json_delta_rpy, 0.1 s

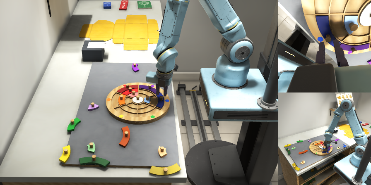R 377 136 74, -2 0 -100, 95 -33 -2, 21. Base. Camera 461 1224 859, 2 -81 -58, -100 -2 0

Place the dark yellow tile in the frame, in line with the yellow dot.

{"arm": {"position": {"x": 1.1, "y": -0.2, "z": 7.3}, "rotation": {"roll": 0.0, "pitch": -0.5, "yaw": 0.0}}}
